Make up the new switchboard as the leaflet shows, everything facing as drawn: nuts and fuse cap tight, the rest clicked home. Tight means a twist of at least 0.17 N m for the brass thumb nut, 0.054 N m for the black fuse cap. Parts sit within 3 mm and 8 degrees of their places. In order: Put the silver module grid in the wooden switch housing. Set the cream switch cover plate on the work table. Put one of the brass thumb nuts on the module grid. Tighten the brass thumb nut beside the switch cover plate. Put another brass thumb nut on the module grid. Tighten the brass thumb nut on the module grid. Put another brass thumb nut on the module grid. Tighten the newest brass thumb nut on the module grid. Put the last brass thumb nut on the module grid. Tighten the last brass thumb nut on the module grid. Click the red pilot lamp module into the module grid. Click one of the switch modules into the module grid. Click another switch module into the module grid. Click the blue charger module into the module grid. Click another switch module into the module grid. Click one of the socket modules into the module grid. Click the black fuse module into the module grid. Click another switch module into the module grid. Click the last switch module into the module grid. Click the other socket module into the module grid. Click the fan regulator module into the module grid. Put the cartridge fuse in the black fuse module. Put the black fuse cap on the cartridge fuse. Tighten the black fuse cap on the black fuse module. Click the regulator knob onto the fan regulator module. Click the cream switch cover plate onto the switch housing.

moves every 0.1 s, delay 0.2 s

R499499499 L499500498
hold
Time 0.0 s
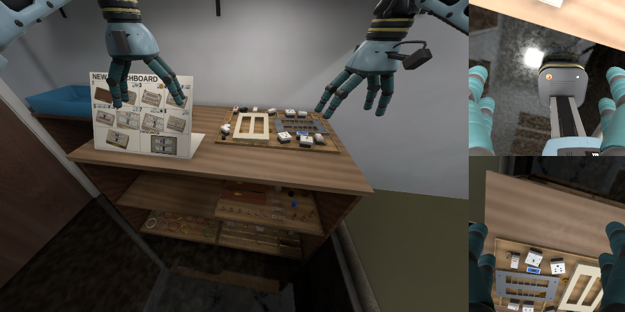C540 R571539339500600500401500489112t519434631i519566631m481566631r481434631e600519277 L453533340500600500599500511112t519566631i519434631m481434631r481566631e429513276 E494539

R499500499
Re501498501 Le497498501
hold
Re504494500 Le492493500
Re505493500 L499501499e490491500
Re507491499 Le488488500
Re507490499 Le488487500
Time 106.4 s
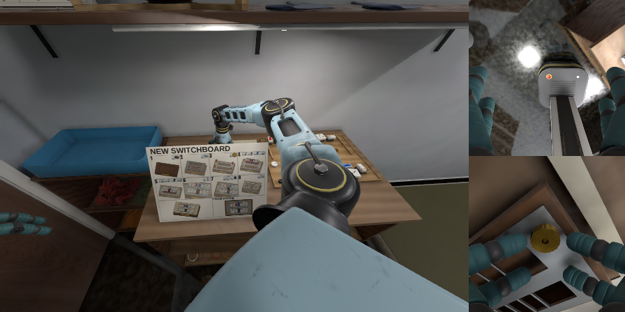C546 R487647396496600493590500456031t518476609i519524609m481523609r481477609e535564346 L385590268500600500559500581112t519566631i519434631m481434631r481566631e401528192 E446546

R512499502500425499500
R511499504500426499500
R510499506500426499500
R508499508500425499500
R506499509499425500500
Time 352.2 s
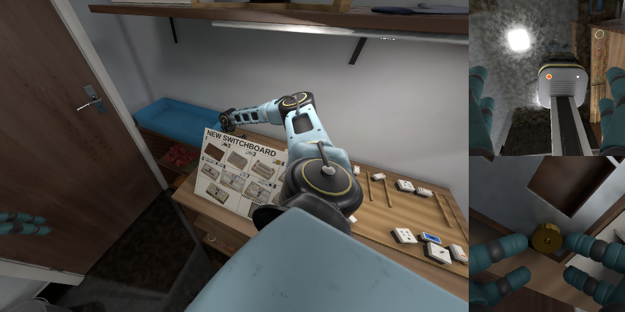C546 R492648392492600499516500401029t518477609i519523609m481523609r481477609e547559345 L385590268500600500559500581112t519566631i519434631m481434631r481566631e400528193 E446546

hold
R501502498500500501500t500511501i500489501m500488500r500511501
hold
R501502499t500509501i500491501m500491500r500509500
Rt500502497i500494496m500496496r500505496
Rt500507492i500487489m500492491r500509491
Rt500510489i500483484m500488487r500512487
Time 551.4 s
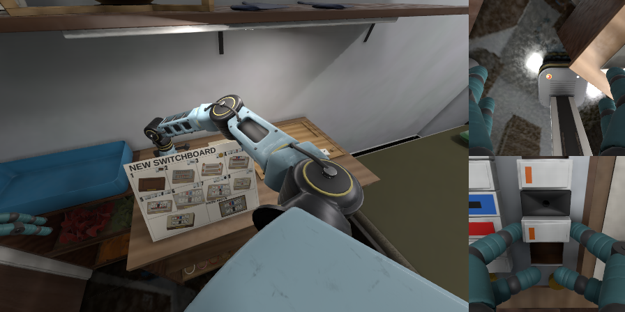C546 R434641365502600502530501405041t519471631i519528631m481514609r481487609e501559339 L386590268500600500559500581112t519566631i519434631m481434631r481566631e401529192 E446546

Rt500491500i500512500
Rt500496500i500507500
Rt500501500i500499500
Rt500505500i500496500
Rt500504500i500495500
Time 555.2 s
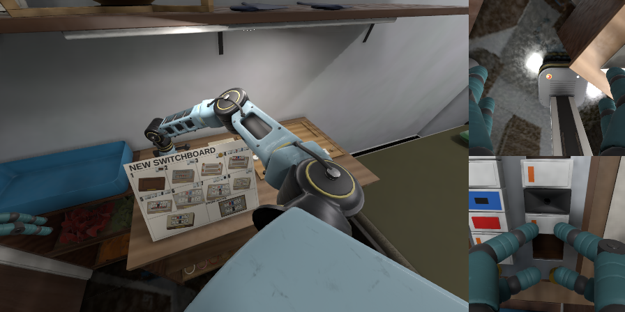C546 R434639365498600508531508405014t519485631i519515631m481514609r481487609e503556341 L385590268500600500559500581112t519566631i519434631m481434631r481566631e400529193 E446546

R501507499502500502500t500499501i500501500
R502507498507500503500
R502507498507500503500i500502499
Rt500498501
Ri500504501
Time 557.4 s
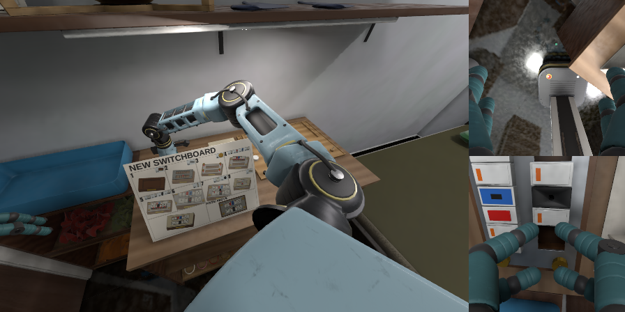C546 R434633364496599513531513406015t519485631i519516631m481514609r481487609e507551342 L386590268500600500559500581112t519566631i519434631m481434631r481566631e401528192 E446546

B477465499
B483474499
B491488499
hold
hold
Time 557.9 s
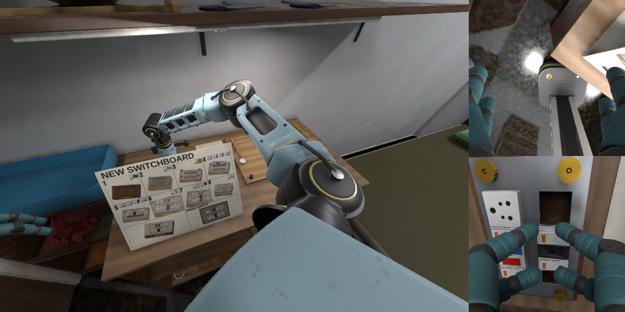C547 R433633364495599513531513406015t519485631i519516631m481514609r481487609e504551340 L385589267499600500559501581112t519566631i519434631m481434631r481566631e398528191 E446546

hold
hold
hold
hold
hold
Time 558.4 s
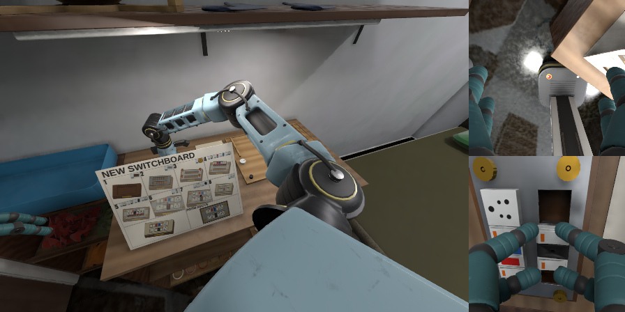C546 R435633364496599513531513406015t519485631i519516631m481514609r481487609e508551342 L386590268500600500559500581112t519566631i519434631m481434631r481566631e402528193 E446546

hold
hold
hold
hold
R501499499
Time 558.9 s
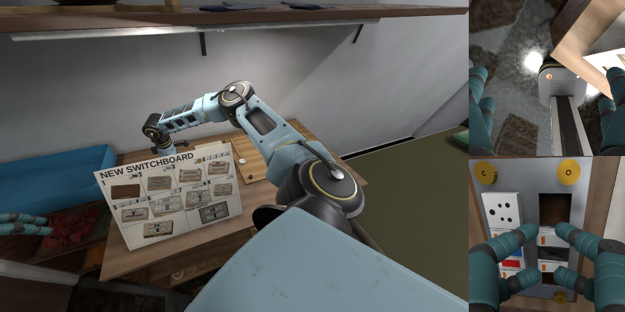C546 R434633364496599513531513406015t519485631i519516631m481514609r481487609e507551342 L386590268500600500559500581112t519566631i519434631m481434631r481566631e401528192 E446546

hold
R507499500
R517499503500499500500
R533499508499497500500
R547499512499496500500
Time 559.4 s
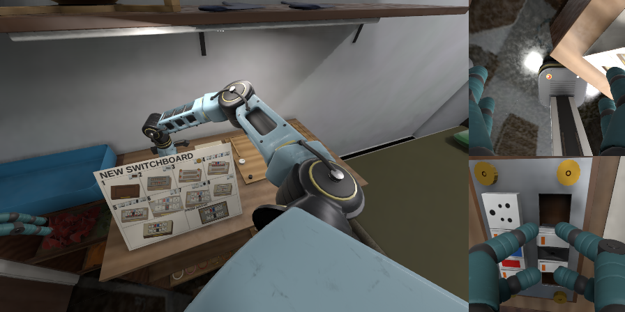C546 R434633364496599513531513406015t519485631i519516631m481514609r481487609e507551342 L386590268500600500559500581112t519566631i519434631m481434631r481566631e401529192 E446546

R561499515498495499500
R571499518498494499500
R578499519498493499500
R582499520498493499500
R583498520497493498500
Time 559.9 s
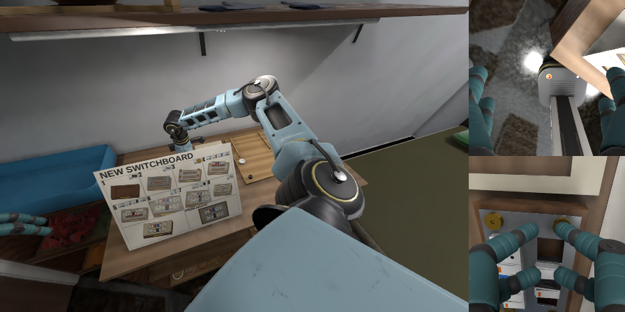C546 R452633369496599511536512407015t519485631i519516631m481514609r481487609e524549346 L386590268500600500559500581112t519566631i519434631m481434631r481566631e401529192 E446546

R583499519497493498500
R584499518497493498500
R584499517498493498500
R585499515498493498500
R585499512498493498500
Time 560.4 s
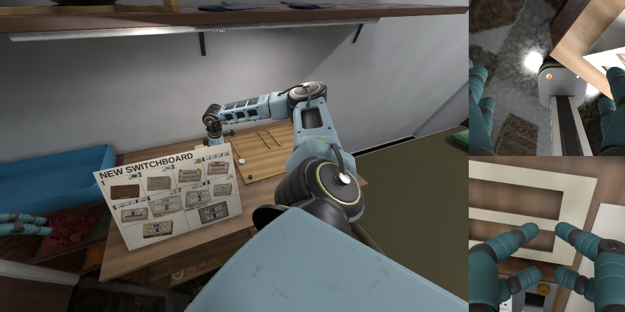C546 R484633377496600508545509411015t519485631i519516631m481514609r481487609e553553343 L385590268500600500559500581112t519566631i519434631m481434631r481566631e400529192 E446546

R585499511498493498500
R586499509498493498500
R586499507498493497500
R587499505498494497500e534513465
R587499504498494497500e530511465
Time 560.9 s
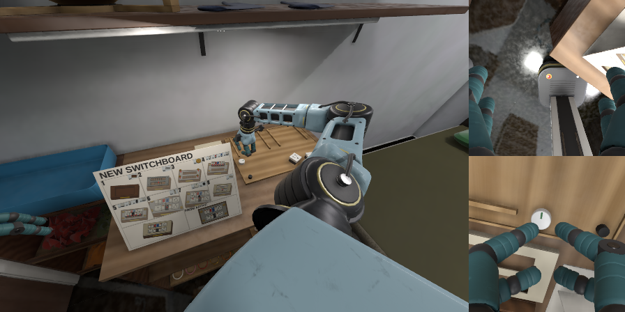C546 R520633383496600504554506416015t519485631i519516631m481514609r481487609e579561328 L385590268500600500559500581112t519566631i519434631m481434631r481566631e400529192 E446546

R587498504498493498500e525511467
R587498503498493498500
R586499503498493498500
R580501503499494497500
R571505502499494497500e507501489
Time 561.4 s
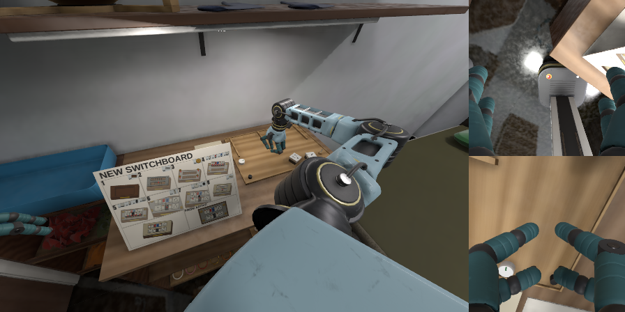C546 R551632385498600502561503421015t519485631i519516631m481514609r481487609e588565317 L385590268500600500559500581112t519566631i519434631m481434631r481566631e400529193 E446546

R553511502e503503494
R532518501
R515518500500499499500
hold
hold
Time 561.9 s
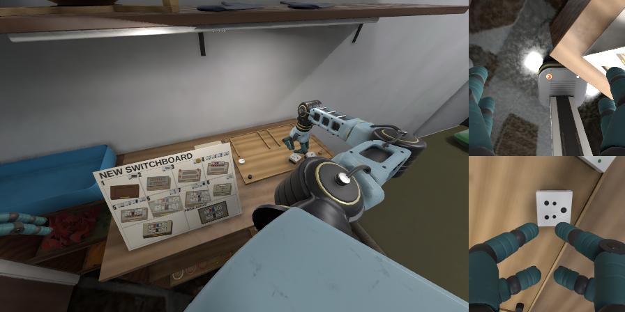C546 R576636386500600500567500425015t519485631i519516631m481514609r481487609e590565312 L385590268500600500559500581112t519566631i519434631m481434631r481566631e400529193 E446546

hold
hold
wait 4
Rt500487500i500508500
Rt500483500i500509500
Rt500483500i500509500
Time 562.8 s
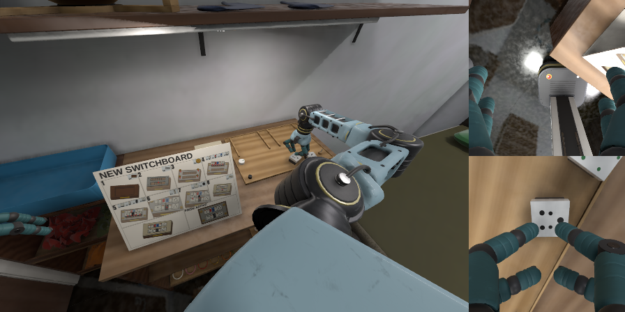C546 R577639386500600500567500426015t519485631i519516631m481514609r481487609e590566313 L385590268500600500559500581112t519566631i519434631m481434631r481566631e400529193 E446546

Ri500510500
Ri500510500
Ri500509500
hold
hold
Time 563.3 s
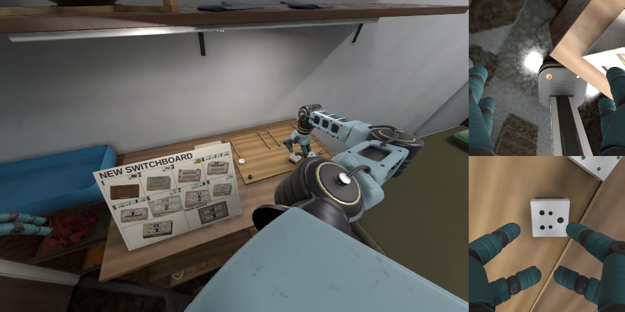C546 R577639386500600500567500426046t519466631i519528632m481514609r481487609e590566313 L385590268500600500559500581112t519566631i519434631m481434631r481566631e400529193 E446546

hold
R500508496
R500517494
R500522494
R501520496
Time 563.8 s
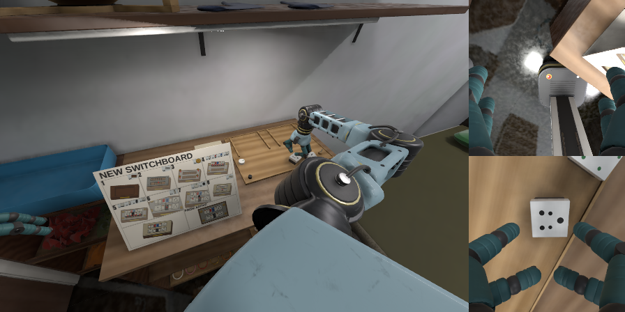C546 R577640386500600500567500426051t519466631i519534631m481514609r481487609e590566313 L385590268500600500559500581112t519566631i519434631m481434631r481566631e400529193 E446546

R501515498
R501511499
hold
R500503499
hold
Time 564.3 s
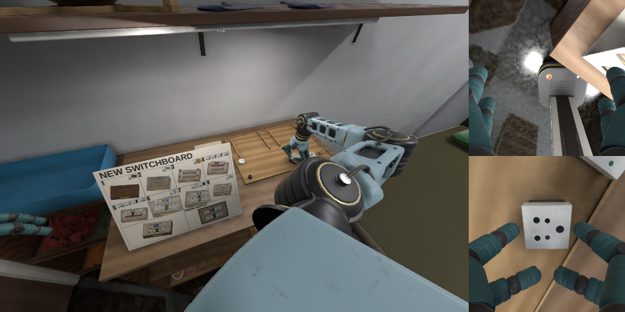C546 R577647385500600500567500426051t519466631i519534631m481514609r481487609e590566313 L385590268500600500559500581112t519566631i519434631m481434631r481566631e400529193 E446546

hold
hold
Rt500506500i500495500
hold
hold
hold
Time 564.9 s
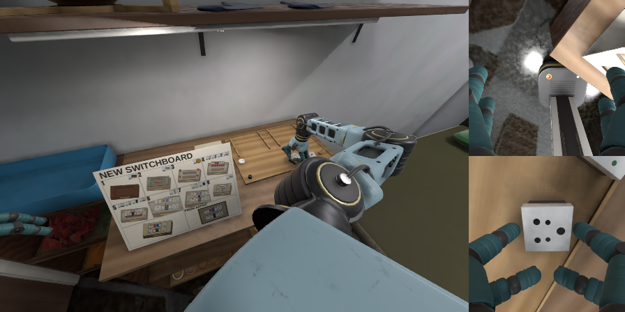C546 R577648385500600500567500426048t519468631i519532632m481514609r481487609e590566314 L385590268500600500559500581112t519566631i519434631m481434631r481566631e400529193 E446546

Ri500497499
Rt500502500i500495499
Ri500494498
Rt500503500i500493498
Rt500504500i500492498
Rt500505500
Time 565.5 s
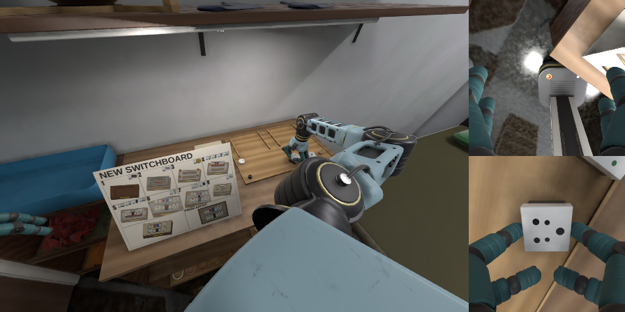C546 R577648385500600500567500426042t519471631i519529631m481514609r481487609e590566314 L385590268500600500559500581112t519566631i519434631m481434631r481566631e400529193 E446546

hold
hold
R500490498e502501496
R499482498e503500495
R493474497e504498494
R486473496e503496496
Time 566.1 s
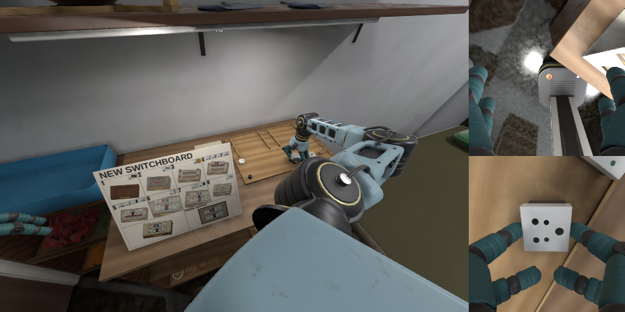C546 R577645385500600500567500426041t519471632i519528630m481514609r481487609e590566313 L385590268500600500559500581112t519566631i519434631m481434631r481566631e400529193 E446546

R480478495e502496497
R479486495
R484493496
hold
hold
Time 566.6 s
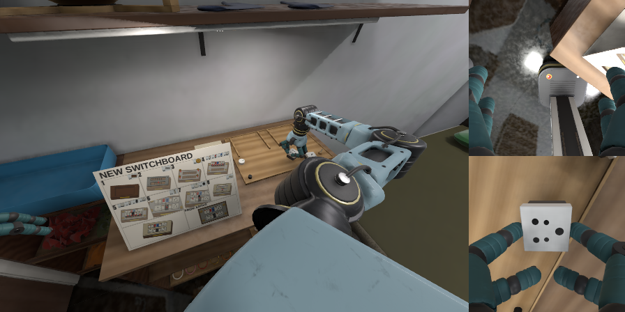C546 R571638384500600500567500426041t519471632i519528631m481514609r481487609e591566312 L385590268500600500559500581112t519566631i519434631m481434631r481566631e400529193 E446546

hold
hold
R498489499500498500500
R494479498500496500500
R482471496501488500500
R467471494500480500500e499497502
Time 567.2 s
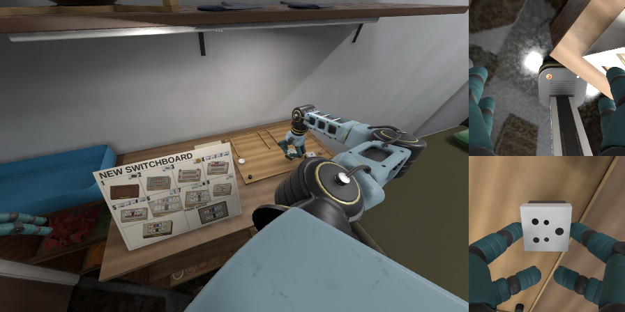C546 R570638384500600500567500426041t519471632i519528631m481514609r481487609e591565312 L385590268500600500559500581112t519566631i519434631m481434631r481566631e400529193 E446546

R449478492500469500500
R436486491500461501500
R428493491500455501500
R425496491500453501500e481495528
R424497492500452501500
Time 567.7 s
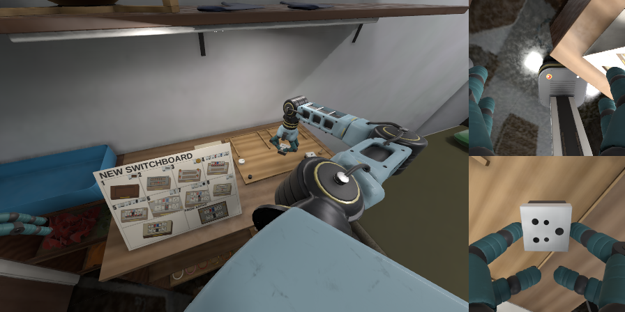C546 R556628382500600501586500448041t519471632i519528630m481514609r481487609e590563314 L385590268500600500559500581112t519566631i519434631m481434631r481566631e400529193 E446546

R425496492500452501500
R425496492499452501500
R425497491499452501500
R424497490499452501500
R424497489500452501500
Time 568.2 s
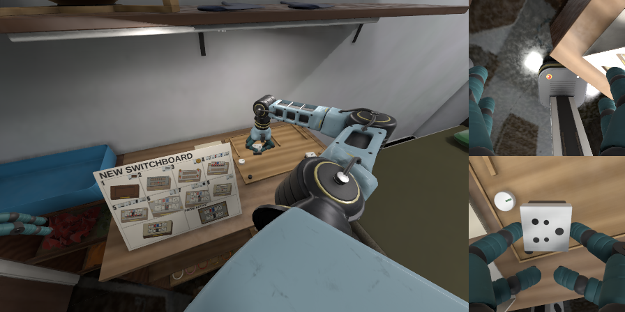C546 R527627379500600500599500511041t519471632i519528630m481514609r481487609e581560326 L385590268500600500559500581112t519566631i519434631m481434631r481566631e400529193 E446546

R424497488500452501500
R423497487500452502500
R423497485499452501500e439487526
R423497484499452501500e435486521
R422496484499452501500
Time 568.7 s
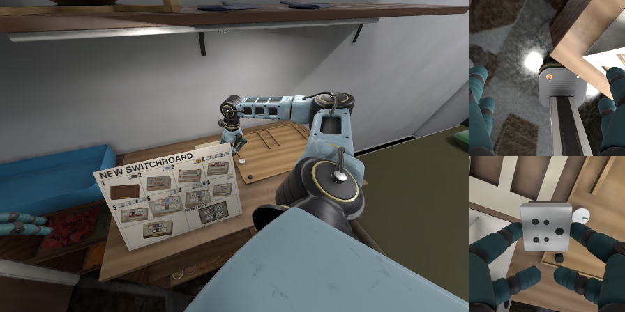C546 R497626376500600499572501570041t519471632i519528630m481514609r481487609e563555340 L385590268500600500559500581112t519566631i519434631m481434631r481566631e400529192 E446546

R422496484499453501500
R421496484500453501500
R422497483500454501500
R428501484500458501500
R439506486500464501500
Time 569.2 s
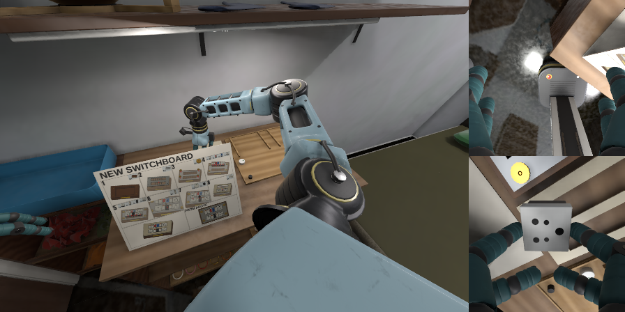C546 R463626370501600497508503600041t519471632i519528630m481514609r481487609e530551347 L385590268500600500559500581112t519566631i519434631m481434631r481566631e401529192 E446546

R459514490500476501500
R478518495
R492516498
hold
hold
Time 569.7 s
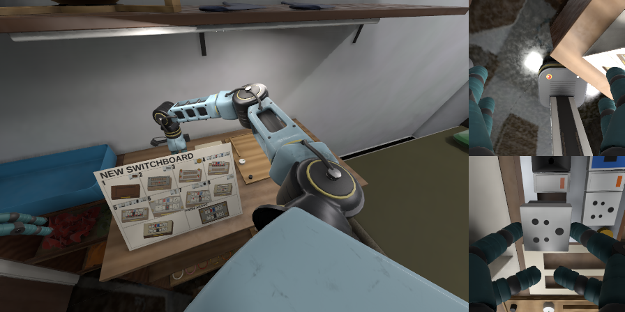C546 R444630366503600497470504595041t519471632i519528630m481514609r481487609e514555344 L386590268500600500559500581112t519566631i519434631m481434631r481566631e401529192 E446546

hold
hold
R502505502
R503510504500499500500
R503513504
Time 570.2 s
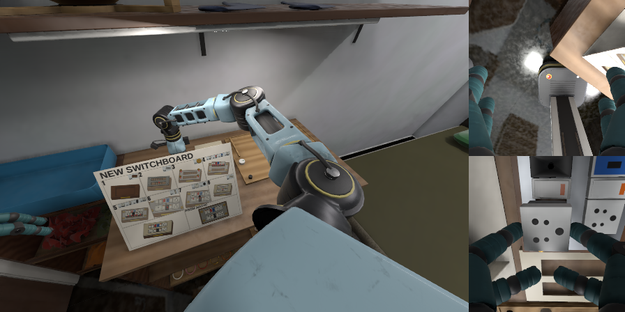C546 R444632366502600497469503595041t519471632i519528630m481514609r481487609e513555344 L386590268500600500559500581112t519566631i519434631m481434631r481566631e401529192 E446546

R502512502
R501508500
hold
hold
hold
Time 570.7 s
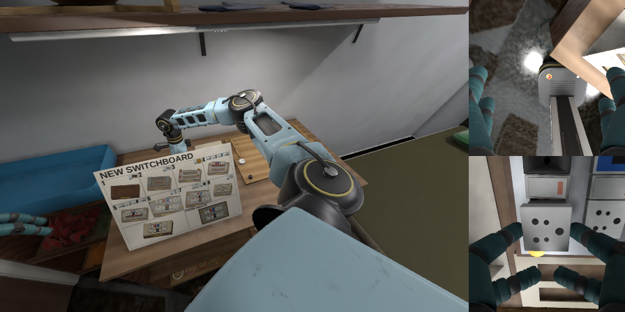C546 R444636367502600497468504595041t519471632i519528630m481514609r481487609e512557343 L386590268500600500559500581112t519566631i519434631m481434631r481566631e401529192 E446546

hold
R502501500499500504500
R503503500497500508500
R503504500497500510500
R504504500497500510500
R503504499498500507500
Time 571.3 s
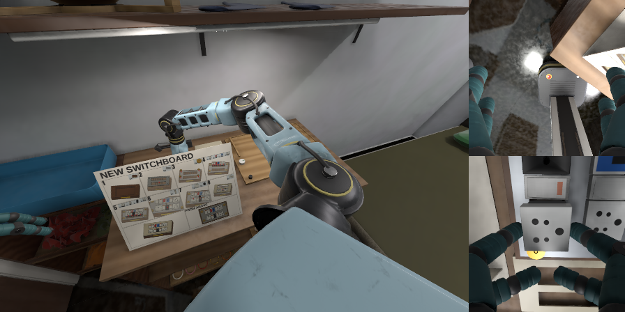C546 R445637367498600496468503595041t519471632i519528630m481514609r481487609e514558344 L386590268500600500559500581112t519566631i519434631m481434631r481566631e401529192 E446546

R502504499
R501504499
R501503499
R502502499
R502502500
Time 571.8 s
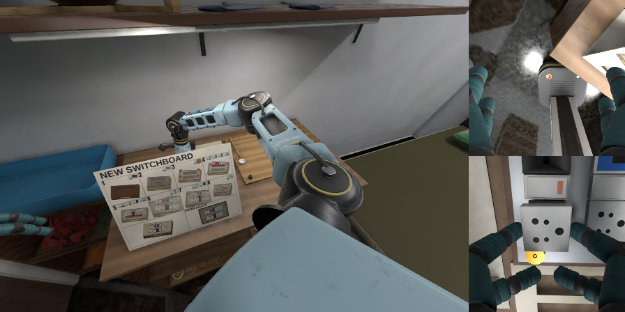C546 R445639367490599493468503595041t519471632i519528630m481514609r481487609e519559345 L386590268500600500559500581112t519566631i519434631m481434631r481566631e401529192 E446546

R501502499501500497500
R499502499502500494500
R498503498503500492500
R497503497503500491500
R497503498503500493500
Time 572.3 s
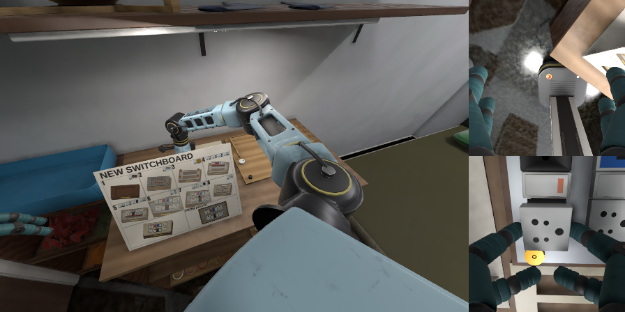C546 R445640368494600494468504595041t519471632i519528630m481514609r481487609e517560345 L385590268500600500559500581112t519566631i519434631m481434631r481566631e401529192 E446546

R498502498502500495500
hold
hold
hold
hold
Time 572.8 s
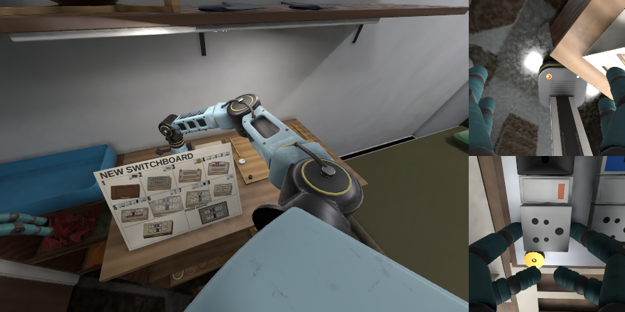C546 R444642367501600497468504595041t519471632i519528630m481514609r481487609e511560343 L386590268500600500559500581112t519566631i519434631m481434631r481566631e401529192 E446546

Rt500493500i500507500
Rt500489500i500511500
Rt500486499i500512500
Rt500495499i500506500
Rt500503499i500499500
Rt500507500i500496501
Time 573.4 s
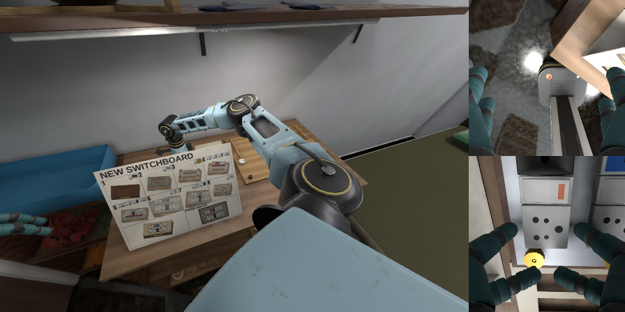C546 R444642367502600497468504595059t519460632i519535630m481514609r481487609e511560343 L386590268500600500559500581112t519566631i519434631m481434631r481566631e401529192 E446546

Rt500506500i500494501
R501500499i500496500
Rt500502500i500499500
Ri500501500
Ri500502500
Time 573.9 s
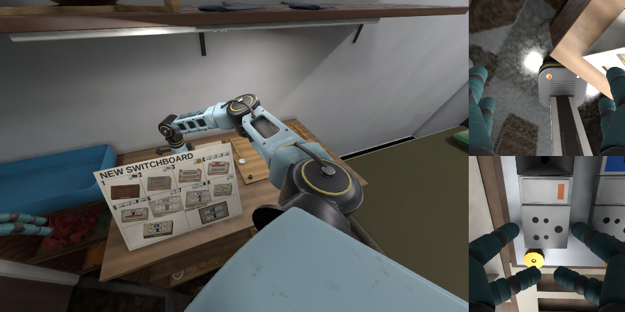C546 R444642367502600497468503595048t519466631i519531631m481514609r481487609e511560343 L386590268500600500559500581112t519566631i519434631m481434631r481566631e401529192 E446546

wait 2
R501493499
R501487499
R501484499502501501500
R501485498503501502500
hold
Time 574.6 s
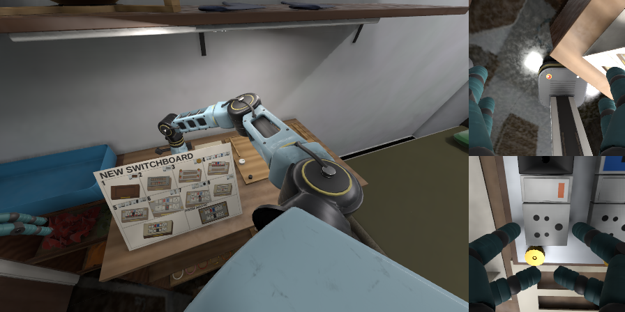C546 R444639367501600497468503595049t519467631i519533631m481514609r481487609e512559343 L386590268500600500559500581112t519566631i519434631m481434631r481566631e401529192 E446546

hold
hold
hold
Rt500509500i500491500
Rt500516500i500491501
Rt500516500i500491501
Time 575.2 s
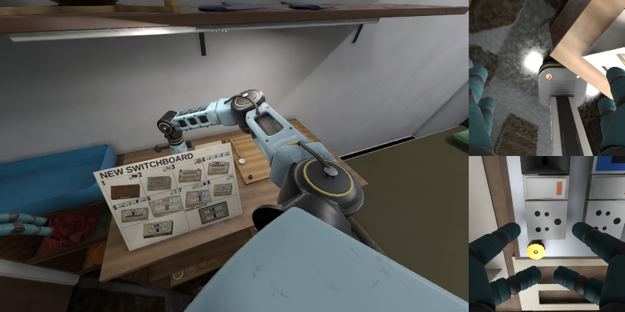C546 R444637367500600499469500595049t519467631i519532631m481514609r481487609e514557344 L386590268500600500559500581112t519566631i519434631m481434631r481566631e401529192 E446546

Rt500511500i500491500
Ri500490499
hold
hold
hold
